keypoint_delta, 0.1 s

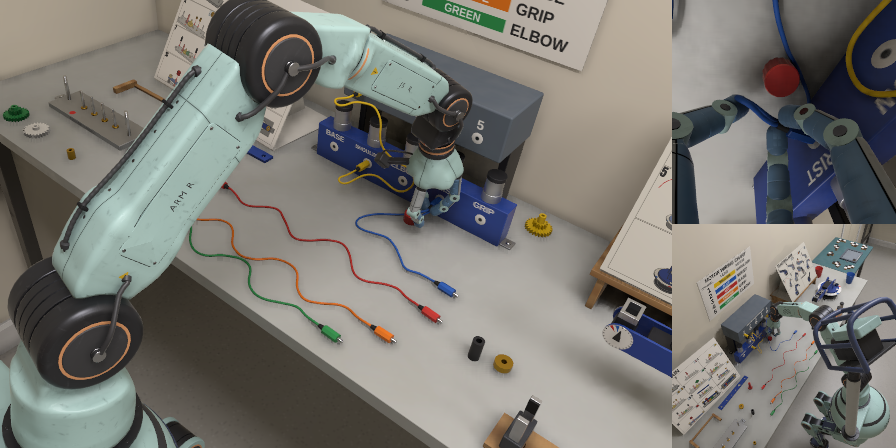R 234 686 898, 15 97 20, 60 -25 76, 23, tips 0 -40 147, 11 -3 147, -7 -3 145. Base. Camera 729, 5 64 77, 100 -8 0

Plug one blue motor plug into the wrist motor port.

R506500508505498504500500497t500501500i493511499m500513503 B500500500
